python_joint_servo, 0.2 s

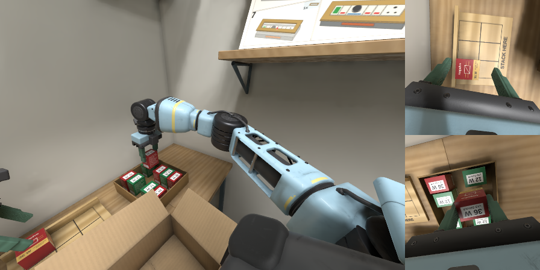R joints 125 31 -90 56 92 -89 13, 678 -285 132, 11 4 -99, 21 -98 -1, 53. L joints 121 19 -89 60 -71 77 -52, 648 76 111, 2 -40 -92, -100 1 -3, 84. Torso joints 388. Base. Camera 182 -69 472, 59 -68 -44, -75 -66 0
right.servo_j([2.186, 0.539, -1.574, 0.979, 1.608, -1.559, 0.233])
right.gripper.move(0.053)
left.servo_j([2.116, 0.340, -1.557, 1.042, -1.240, 1.341, -0.913])
left.gripper.move(0.084)
torso.move(0.388)
base.move(0.000, 0.000, 0.000)

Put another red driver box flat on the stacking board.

right.servo_j([2.181, 0.557, -1.515, 1.027, 1.670, -1.569, 0.167])
right.gripper.move(0.043)
left.servo_j([2.093, 0.369, -1.498, 1.067, -1.196, 1.338, -1.048])
